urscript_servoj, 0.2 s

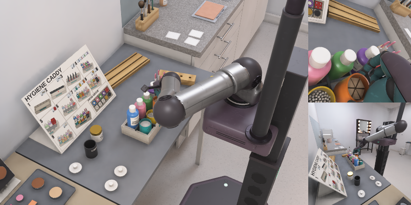R joints -67 85 -60 129 131 31 -37, 423 -28 120, 0 1 -100, 71 -70 0, 31, tips 15 15 124, 15 77 125, 7 45 63, -10 43 56, -22 42 51. Torso joints 817. Base. Camera -170 1067 1357, 35 -61 -71, -87 -49 0
servoj([-1.1703, 1.4798, -1.0410, 2.2557, 2.2778, 0.5332, -0.6473])
rq_move(173)
set_thumb([0.015, 0.015, 0.124])
set_index([0.015, 0.077, 0.125])
set_middle([0.007, 0.045, 0.063])
set_ring([-0.010, 0.043, 0.056])
set_little([-0.022, 0.042, 0.051])
set_torso([0.817])
set_base([0.000, 0.000, 0.0000])

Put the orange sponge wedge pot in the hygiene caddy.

servoj([-1.1716, 1.5005, -1.0288, 2.2467, 2.2990, 0.5353, -0.6462])
rq_move(214)
set_thumb([0.015, 0.028, 0.122])
set_index([0.016, 0.064, 0.123])
set_base([0.000, 0.000, 0.0001])
